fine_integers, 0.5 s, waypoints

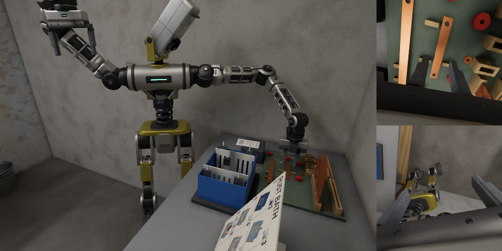R 313 -255 564, 0 0 -100, 0 -100 0, 110. L 295 587 62, 0 0 -100, 46 89 0, 34. Base. Camera 1070 90 601, -92 4 -39, 5 100 -2
31294,-25506,56432,-31414,28,-12,11000,29466,58666,6250,-7402,-30507,39,3442,0,0,0

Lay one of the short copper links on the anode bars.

31289,-25508,56436,-31413,27,-15,11000,29487,58619,2348,-7414,-30508,37,3442,1,-3,1
